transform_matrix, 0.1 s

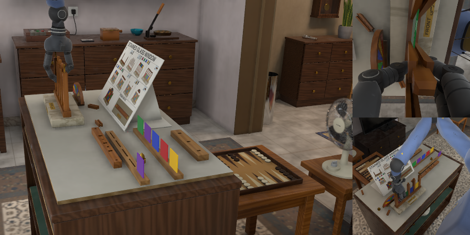R 561 76 138, -5 -1 -100, -100 -3 5, 0, tips 0 -11 176, 15 10 178, -15 10 178. Base. Camera 349 -1748 610, 36 87 -34, 93 -37 4
matrix: 0.030 -0.998 -0.053 0.561 -1.000 -0.030 -0.006 0.076 0.004 0.053 -0.999 0.138; gripper: 0.000; thumb: 0.000 -0.011 0.176; index: 0.015 0.010 0.178; middle: -0.015 0.010 0.178
base: 0.000 0.000 0.000

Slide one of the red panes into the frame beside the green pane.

matrix: 0.030 -0.998 -0.053 0.561 -1.000 -0.030 -0.006 0.076 0.005 0.053 -0.999 0.136; thumb: 0.000 -0.013 0.176; index: 0.015 0.011 0.178; middle: -0.015 0.011 0.178
